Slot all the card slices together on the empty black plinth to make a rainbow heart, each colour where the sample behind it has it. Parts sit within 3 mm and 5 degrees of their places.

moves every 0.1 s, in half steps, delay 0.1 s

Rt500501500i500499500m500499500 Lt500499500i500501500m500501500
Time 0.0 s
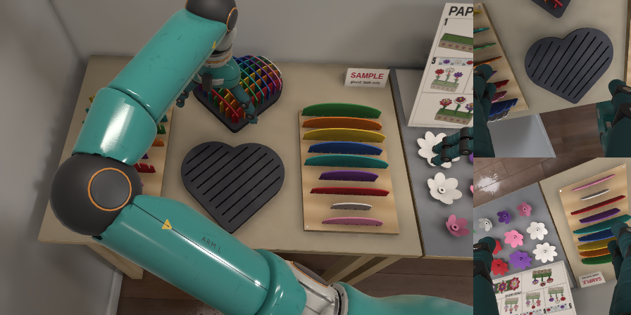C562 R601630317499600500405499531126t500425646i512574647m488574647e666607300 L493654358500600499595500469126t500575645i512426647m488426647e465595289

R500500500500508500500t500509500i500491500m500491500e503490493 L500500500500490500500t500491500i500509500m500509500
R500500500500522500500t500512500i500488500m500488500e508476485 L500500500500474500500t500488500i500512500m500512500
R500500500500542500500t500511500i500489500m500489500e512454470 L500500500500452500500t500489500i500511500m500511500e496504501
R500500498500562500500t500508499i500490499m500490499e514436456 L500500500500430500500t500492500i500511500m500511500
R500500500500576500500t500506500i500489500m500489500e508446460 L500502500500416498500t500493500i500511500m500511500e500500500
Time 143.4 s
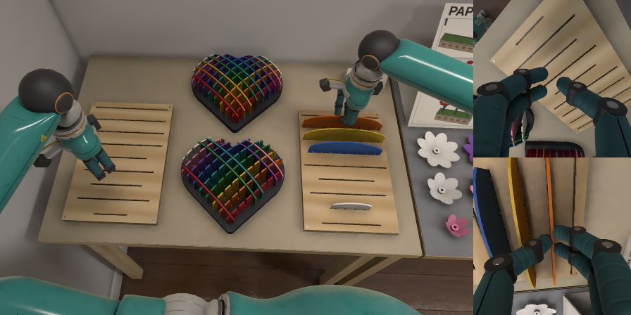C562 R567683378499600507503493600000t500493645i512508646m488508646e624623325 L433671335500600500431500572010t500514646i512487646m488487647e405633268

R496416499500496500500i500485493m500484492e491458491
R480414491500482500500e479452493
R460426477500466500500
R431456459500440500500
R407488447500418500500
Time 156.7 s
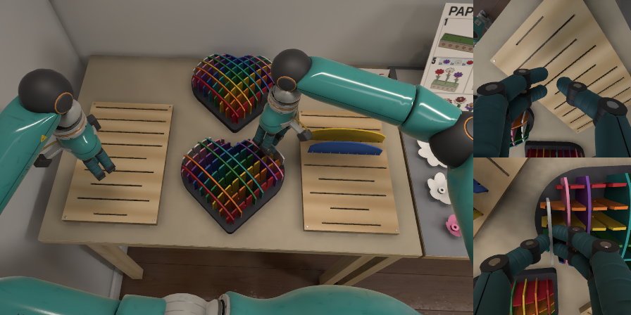C562 R522683356494600495428492431002t500489645i512508647m488508646e594630328 L433671335500600500431500572010t500514646i512487646m488487647e405633269

hold
Rt500499500i500503500
Rt500499501m500502501
Rt500499501m500502501
Rt500499501
Rt500499500i500501500
Rt500499500
hold
R500488500
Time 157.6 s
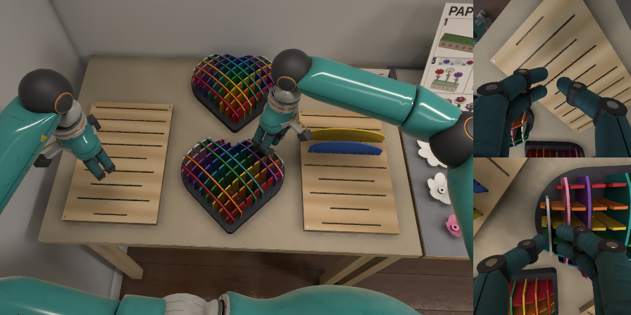C562 R522683356494600495428492431009t500486645i512512646m488512646e594630328 L433671335500600500431500572010t500514646i512487646m488487647e405633269

R500468500
R510456503500516498500
R527458508501544496500
R544470514501568496500e538472497
R555488516499582496500e548476497
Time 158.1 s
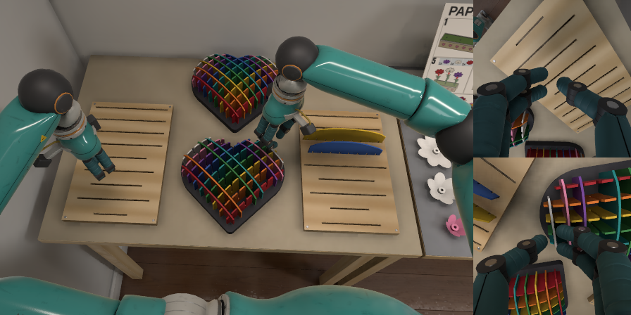C562 R526674357495600497414494449009t500486645i512513646m488512646e598624328 L433671335500600500431500572010t500514646i512487646m488487647e405633268

R559498518499590496500
R559500518499592496500
R561500517501594496500
R561500517501594496500e546488493
R559500518502592498500e543486492
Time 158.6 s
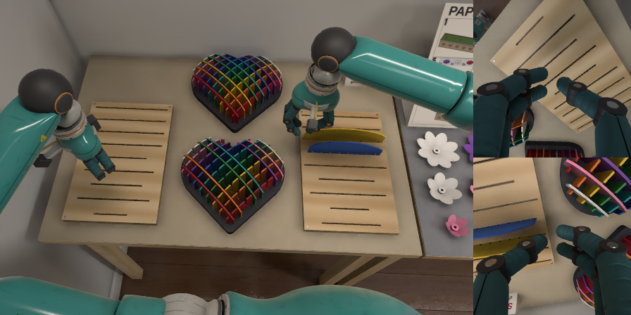C562 R543673362497600501406497533009t500486645i512513646m488512646e612621326 L433671335500600500431500572010t500514646i512487646m488487647e405633268

R559500518502592500500e545486489
R561500517502594500500e547488487
R559498518504594499500e544488485
R555504516504590501500e537490489
R549512515504586501500
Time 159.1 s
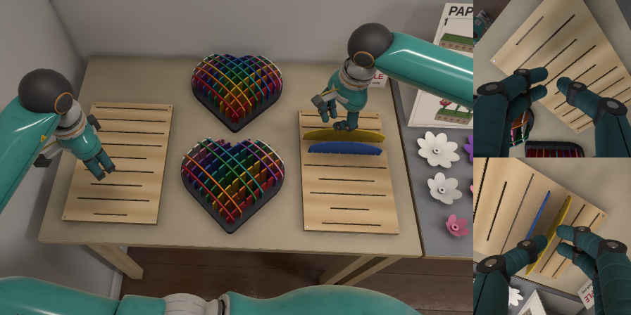C562 R560673367499600505466495594009t500486645i512513646m488512646e624618323 L433671335500600500431500572010t500514646i512487646m488487647e405633268

R536524511502564500500
R521540505500530500500
R510536503
hold
R500504500
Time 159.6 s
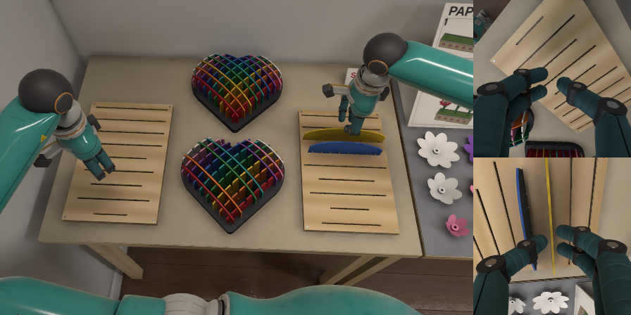C562 R567680369500600506503494600009t500486645i512513646m488512646e628621323 L433671335500600500431500572010t500514646i512487646m488487647e405633268

hold
hold
R500512500
R502524500502500502500
R502526500
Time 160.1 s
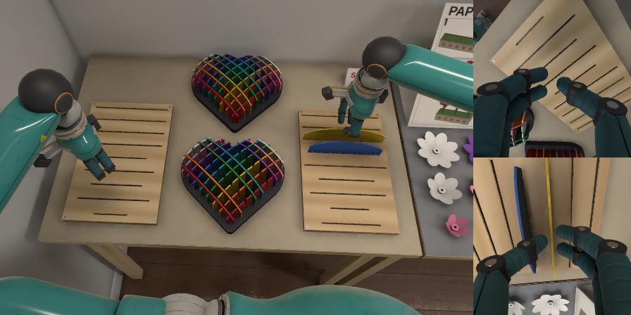C562 R567683369500600507503493600009t500486645i512513646m488512646e629622323 L433671335500600500431500572010t500514646i512487646m488487647e405633268

R500520500
R500512498
hold
R500500500
hold
Rt500504500i500496500m500496500
Rm500495500
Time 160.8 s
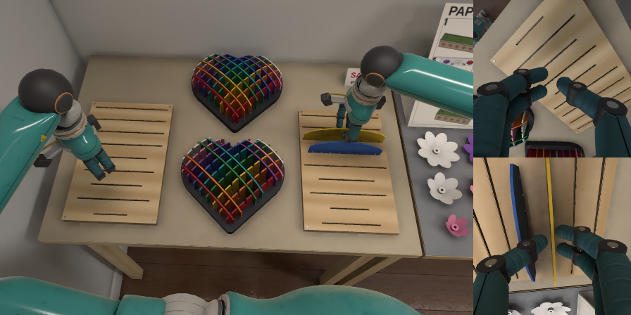C562 R567686369500600507503493600009t500486645i512513646m488512646e629624323 L433671335500600500431500572010t500514646i512487646m488487647e405633268

Rt500504500i500496500
Rt500504500i500495500m500495500
Rt500504500m500495500
Rt500501500i500499500m500499500
R500498500t500508496i500495497m500494497
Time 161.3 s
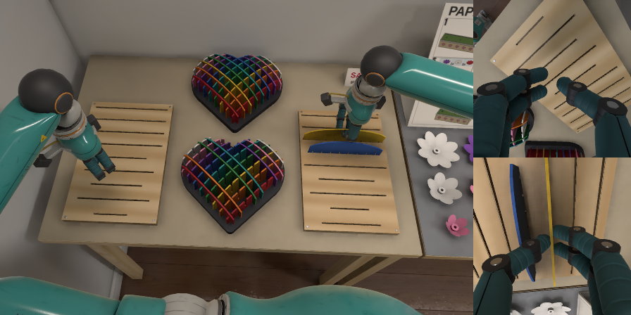C562 R567686369500600507503493600000t500490646i512508647m488508647e629623323 L433671335500600500431500572010t500514646i512487646m488487647e405633268

R500484502t500515491i500489494m500488493
R500464502t500520488i500485492m500484491
R500436500t500519489e493462493
R496414499500496500500m500485493
R481412493500482500500
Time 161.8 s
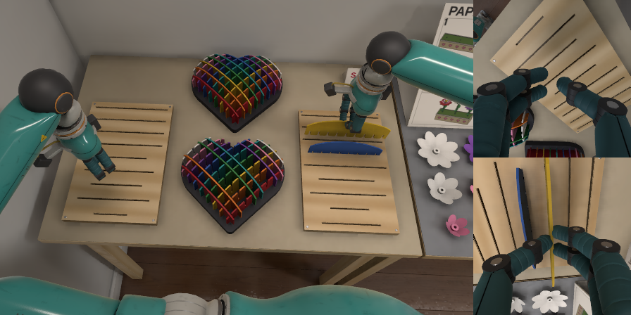C562 R566670369499600507500493600000t500492644i512507646m488506646e628616322 L433671335500600500431500572010t500514646i512487646m488487647e405633268

R461430483498464500500
R433458471500438500500
R412486462500416500500e449496511
R401498458500408500500e441502513
R399500458500406502500e435508513
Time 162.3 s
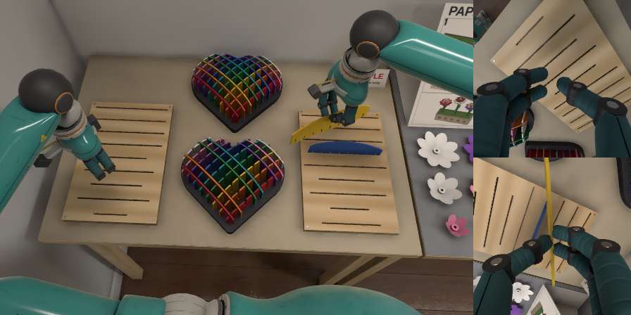C562 R544663360495600505436493576000t500492644i512507646m488507646e616613324 L433671335500600500431500572010t500514646i512487646m488487647e405633268

R401502458500406502500e431512512
R403500458500408500500e424508507
R401500458500408500500
R399500458500406502500
R401500460500406502500
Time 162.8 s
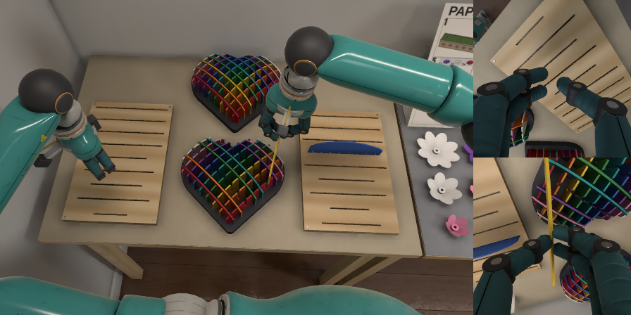C562 R519663349492600500400492506000t500492644i512507646m488507646e594617325 L433671335500600500431500572010t500514646i512487646m488487647e405633268

R403498460500406502500e405506484
R405500459500410502500e403504476
R414502462500420502500e409504471
R440510474502444502500e436510479
R468518487502468502500e468514490
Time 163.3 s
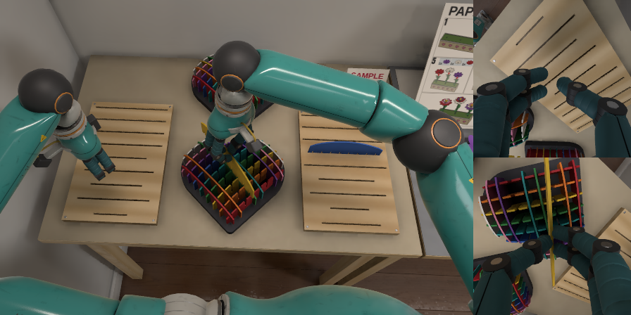C562 R495664338494600495425492434000t500492644i512507646m488507646e570619319 L433671335500600500431500572010t500514646i512487646m488487647e405632268

R489512496e488506498
R498504500500498500500
hold
hold
R500506500500498502500
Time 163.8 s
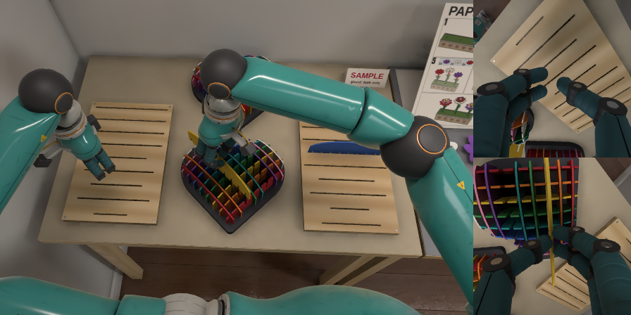C562 R494665338494600495428492432000t500492644i512507646m488507646e568620319 L433671335500600500431500572010t500514646i512487646m488487647e405633268

R502514500499498504500
R502522500
R500526500
R500526500
R500528500
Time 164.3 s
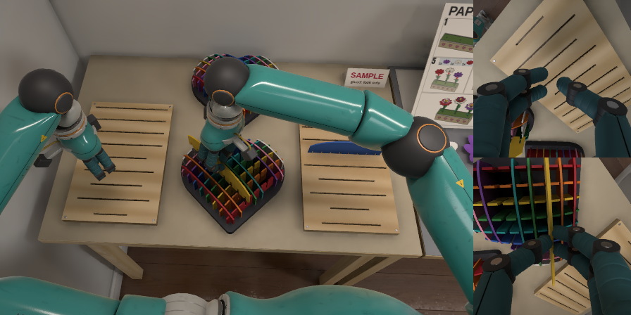C562 R494671338492600494428490431000t500492644i512507646m488507646e570623320 L433671335500600500431500572010t500514646i512487646m488487647e405633268

R500528500
R500528498
R500528500500498500500
R500526500
R500516500
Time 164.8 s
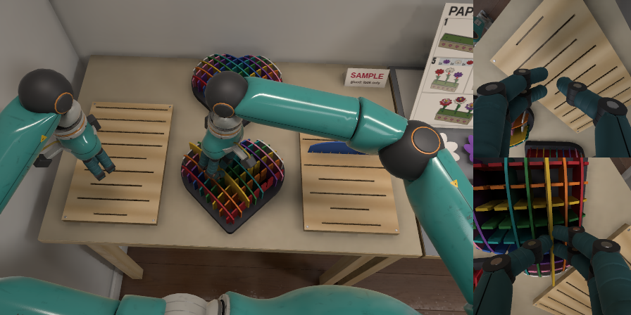C562 R494679338492600494429490430000t500492644i512507646m488507646e571628322 L433671335500600500431500572010t500514646i512487646m488487647e405633268

R500506500
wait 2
Rt500509496i500492497m500492497
Rt500501500i500499500m500499500
Rt500499500i500501500m500501500
Rt500498500i500503500m500503500
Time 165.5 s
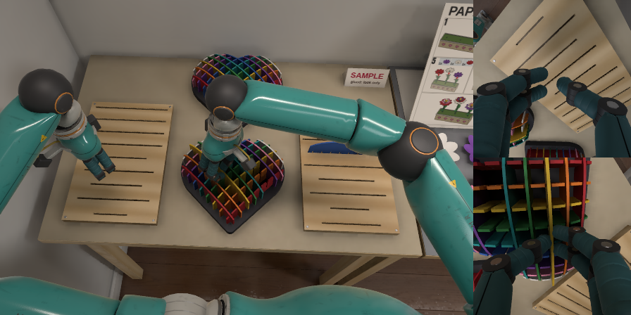C562 R494679338492600494429490430000t500491645i512508646m488508647e571628322 L433671335500600500431500572010t500514646i512487646m488487647e405633268

Rt500497499i500503499m500503499
hold
Ri500502500m500503500
Rt500499501
Rt500499501i500502501
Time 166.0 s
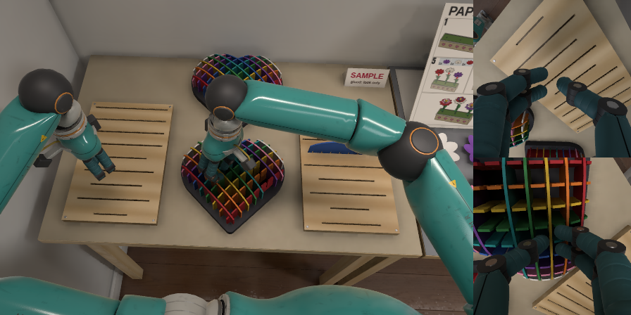C562 R494679338492600494429490430008t500487645i512512646m488512646e571628322 L433671335500600500431500572010t500514646i512487646m488487647e405633268

Rt500499501
Rt500499500m500501500
Rt500499500
hold
R502490500
R508472501500502500500
R527466508500522498500e525476506
R555476518499554496500e555474514
R578490525499578494500e576482521
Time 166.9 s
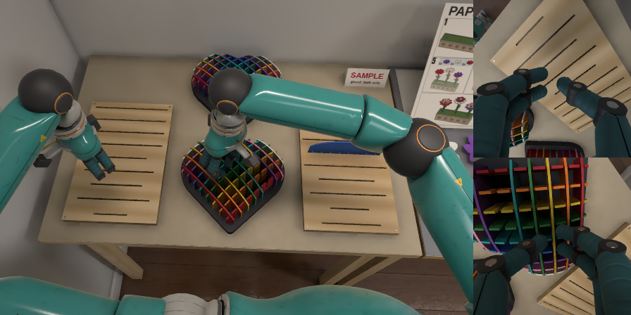C562 R499674339492600495420491440009t500486645i512512647m488513646e577624323 L433670335500600500431500572010t500514646i512487646m488487647e405633268

R593498527499588494500e588484520
R595498529499590494500
R597500528497590494500
R595498529499592496500
R595502529499592496500e583488498
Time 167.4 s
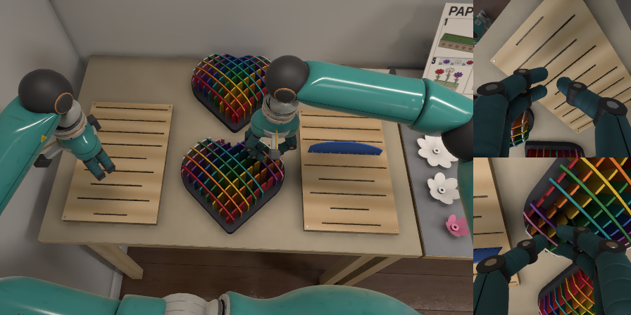C562 R527673348495600500404495528009t500486645i512512647m488513646e602621327 L433671335500600500431500572010t500514646i512487646m488487647e405633269

R595500529501590496500e578484493
R595500529502590498500e579482486
R597502528502590498500
R595500529502590500500
R589502527504588499500
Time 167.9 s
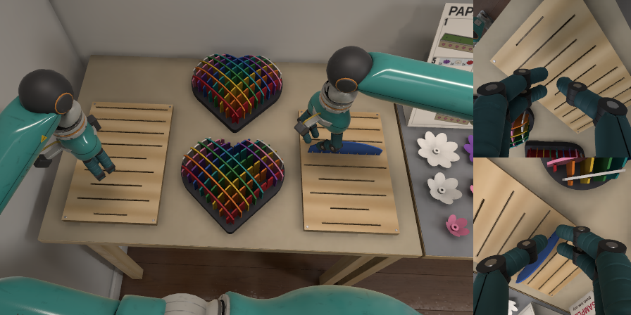C562 R554673356498600504460495591009t500486645i512512647m488513646e623617323 L433671335500600500431500572010t500514646i512487646m488487647e405633268

R580512523502582500500e554492480
R559524518502560500500e538500486
R530536510502528500500
R510536503
hold
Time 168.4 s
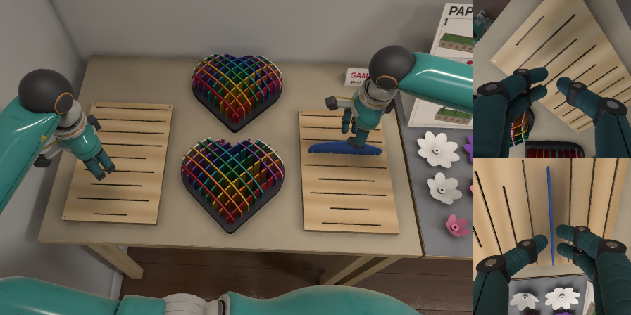C562 R567680360500600506503494600009t500486645i512512647m488513646e633619320 L433671335500600500431500572010t500514646i512487646m488487647e405633268

hold
R500500500
hold
R500506500
R500514500500500502500
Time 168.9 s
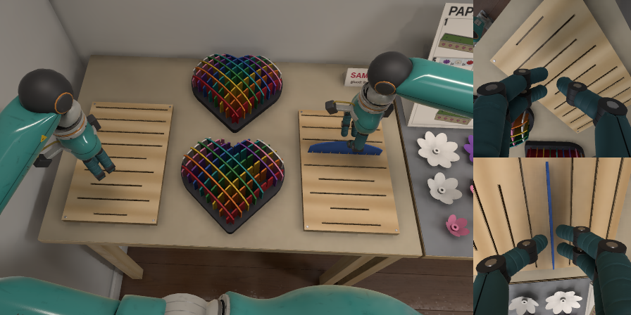C562 R567681360500600506503494600009t500486645i512512647m488513646e633619321 L433671335500600500431500572010t500514646i512487646m488487647e405633268

R500518500
R500518500
R500516500
R500514500
R500510500
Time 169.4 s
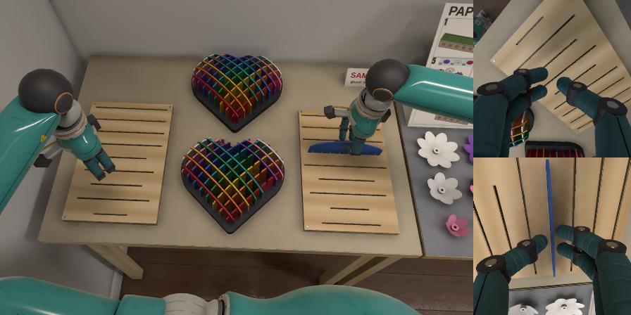C562 R567686360499600506503494600009t500486645i512512647m488513646e634622321 L433671335500600500431500572010t500514646i512487646m488487647e405633268

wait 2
R500500500
hold
Rt500504500i500495500m500496500
hold
Rt500504500i500495500m500496500
Rt500504500i500495500m500495500
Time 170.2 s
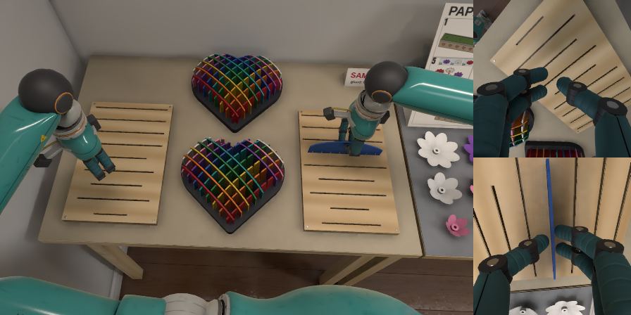C562 R567686360499600506503494600003t500489645i512509647m488510646e634622321 L433671335500600500431500572010t500514646i512487646m488487647e405633268

Rt500505500
Rt500501500i500499500m500498500
Rt500508496i500493496m500495497
Rt500515491i500487493m500489494
Rt500521488i500483491m500485492
Rt500519489
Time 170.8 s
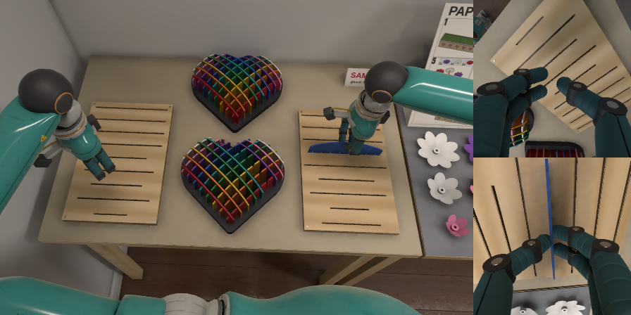C562 R567686360499600506503494600000t500492645i512507646m488507646e634622321 L433671335500600500431500572010t500514646i512487646m488487647e405633268

hold
hold
R500490500
R500474500
R500450500
R500424500e498460488
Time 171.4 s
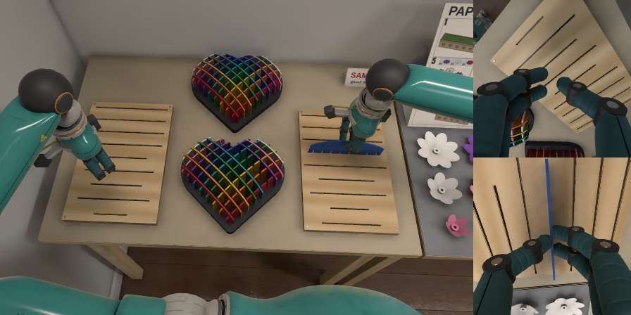C562 R567682360499600507503493600000t500492645i512506646m488507646e634620320 L433671335500600500431500572010t500514646i512487646m488487647e405633268

R490412499500490500500e488454490
R473420496500472500500
R454446491500450500500
R435474487500426500500
R423492485500412500500
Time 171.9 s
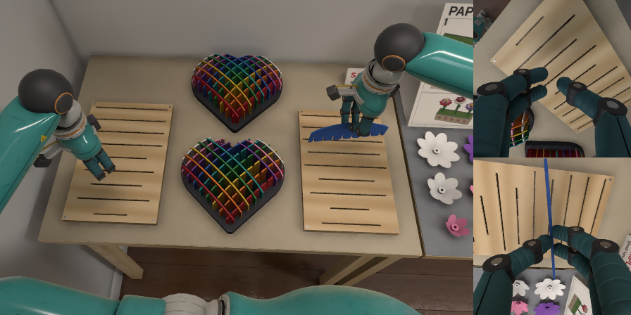C562 R560663359497600506474493596000t500492645i512506646m488507646e626613321 L433671335500600500431500572010t500514646i512487646m488487647e405633268

R421500485500408500500e444510518
R421502483500406502500e443506514
R419500484500406502500
R419500484500406502500
R417500484500406502500
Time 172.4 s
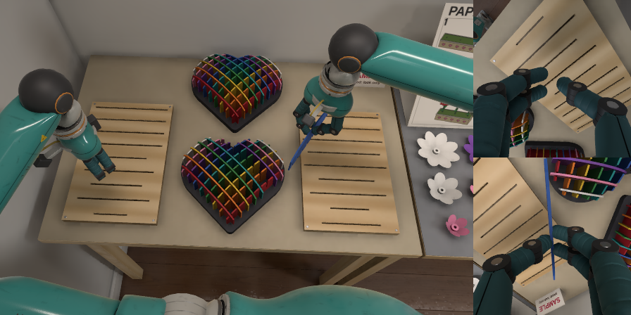C562 R537663354493600502409493541000t500492645i512506646m488507646e609616325 L433671335500600500431500572010t500514646i512487646m488487647e405633268

R419500484502406502500
R419500484502406502500e419504498
R421500485500408502500
R423498485500412502500
R439506487502430502500
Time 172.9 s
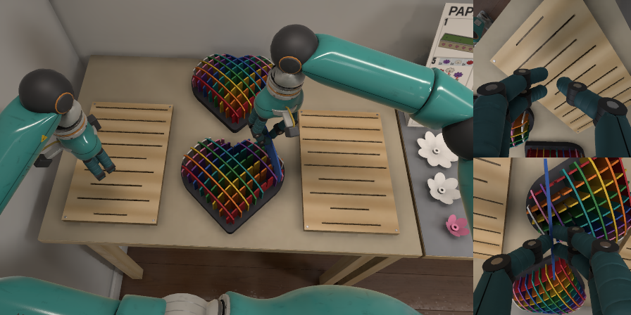C562 R515663349492600495411491455000t500492645i512506646m488507646e586619325 L433671334500600500431500572010t500514646i512487646m488487647e405633269

R464516491502458500500
R483516496500480500500
hold
hold
hold
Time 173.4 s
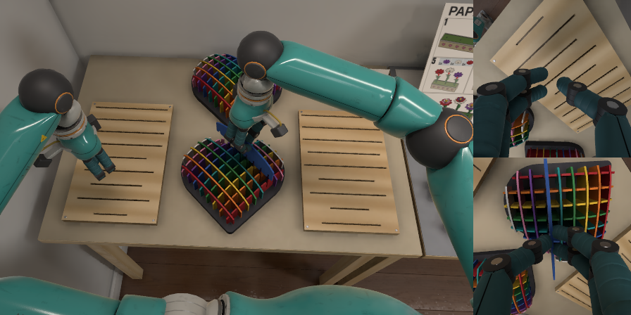C562 R508666348494600494428491432000t500492645i512506646m488507646e580621324 L433671335500600500431500572010t500514646i512487646m488487647e405633269

R500506500502500500500
R500512500504502499500
R500520500
R500526502
R500528500
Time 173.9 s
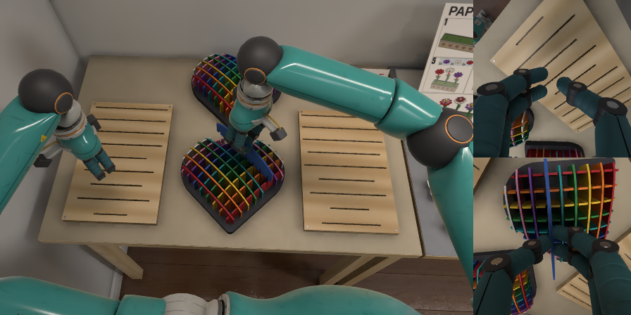C562 R508670348494600496427493432000t500492645i512506646m488507646e581623324 L433671335500600500431500572010t500514646i512487646m488487647e405633268

R500526498
R500526500e505508503
R500528502e503506504
R500526500
R500524498
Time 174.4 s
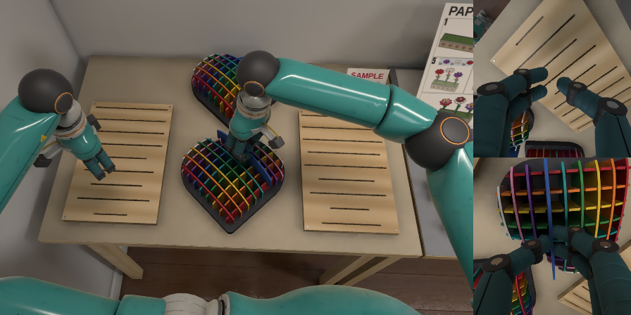C562 R508677348494600496427493432000t500492645i512506646m488507646e582626325 L433671334500600500431500572010t500514646i512487646m488487647e405633269

R500514500
R500508500
hold
hold
hold
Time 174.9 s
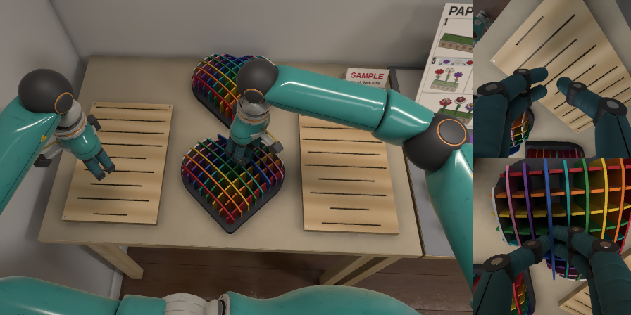C562 R508680348494600496427493432000t500492645i512507646m488507646e582628326 L433671335500600500431500572010t500514646i512487646m488487647e405633269

Rt500510496i500492497m500492497
Rt500499500i500499500m500499500
Rt500498500i500501500m500501500
Rt500498500i500503500m500503500
Rt500498499i500504499m500504499
hold
Ri500503500m500502500
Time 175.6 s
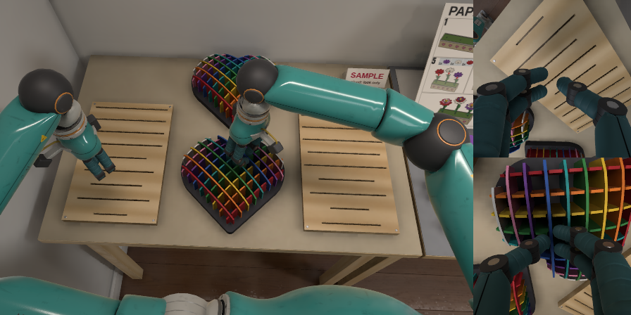C562 R508679348494600496427493432005t500488645i512510646m488511646e582628326 L433671335500600500431500572010t500514646i512487646m488487647e405633269

Rt500498501m500502501
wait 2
R506480499t500499500i500501500
R518460495
R557462486
R597476474501500496500
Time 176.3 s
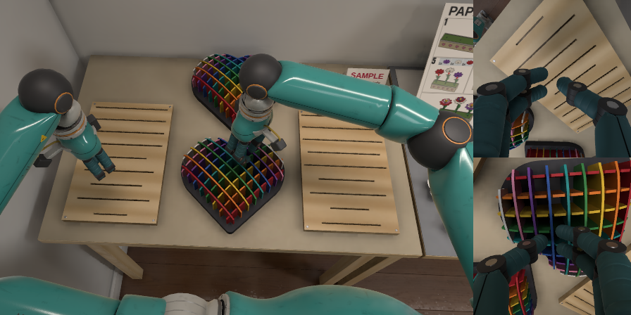C562 R511674347494600496427493432009t500486645i512513646m488512646e588625326 L433671335500600500431500572010t500514646i512487646m488487647e405633269

R619486469501500496500e621488509
R622490466501500496500e623486498
R624492464501500496500e620488489
R624492464499500496500
R622490466499500496500
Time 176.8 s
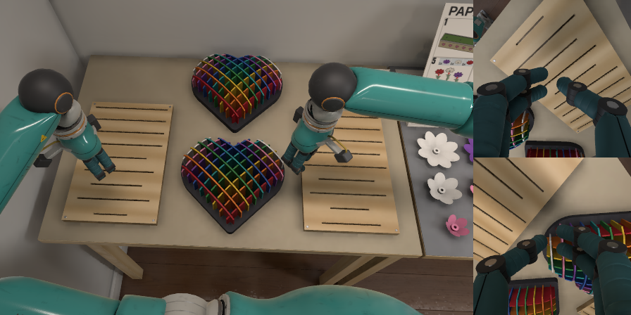C562 R543670338497600499427497432009t500486645i512513646m488512646e622622325 L433671335500600500431500572010t500514646i512487646m488487647e405633268

R615494469501500494500
R589494475
R558496483
R529498492
hold
